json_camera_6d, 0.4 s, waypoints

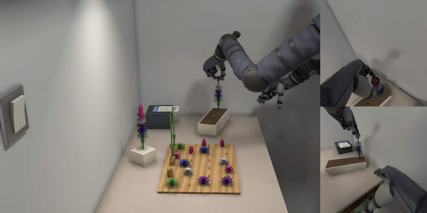R 466 -15 1786, -41 91 5, -49 -27 83, 96, tips 15 -12 123, 21 106 124, 4 106 125, -13 107 122, -28 104 102. L 253 -129 1829, 30 75 59, 79 15 -60, 13, tips 15 -27 124, 15 -65 125, 6 -45 63, -10 -43 56, -22 -42 51. Camera 652, -5 -95 -30
{"right": {"position": [0.466, -0.015, 1.786], "rotation": [-0.770, -0.313, -0.556, -0.489, -0.270, 0.830], "gripper": 0.096, "thumb": [0.015, -0.012, 0.123], "index": [0.021, 0.106, 0.124], "middle": [0.004, 0.106, 0.125], "ring": [-0.013, 0.107, 0.122], "little": [-0.028, 0.104, 0.102]}, "left": {"position": [0.253, -0.129, 1.829], "rotation": [0.539, -0.641, 0.547, 0.787, 0.152, -0.598], "gripper": 0.013, "thumb": [0.015, -0.027, 0.124], "index": [0.015, -0.065, 0.125], "middle": [0.006, -0.045, 0.063], "ring": [-0.010, -0.043, 0.056], "little": [-0.022, -0.042, 0.051]}}

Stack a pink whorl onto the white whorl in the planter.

{"right": {"position": [0.466, -0.015, 1.786], "rotation": [-0.776, -0.316, -0.545, -0.476, -0.272, 0.836], "gripper": 0.096, "thumb": [0.015, -0.012, 0.123], "index": [0.021, 0.106, 0.124], "middle": [0.004, 0.106, 0.125], "ring": [-0.013, 0.107, 0.122], "little": [-0.028, 0.104, 0.102]}, "left": {"position": [0.254, -0.111, 1.835], "rotation": [0.539, -0.641, 0.547, 0.788, 0.153, -0.597], "gripper": 0.000, "thumb": [0.015, -0.030, 0.123], "index": [0.015, -0.062, 0.124], "middle": [0.006, -0.044, 0.063], "ring": [-0.010, -0.044, 0.055], "little": [-0.022, -0.042, 0.051]}}
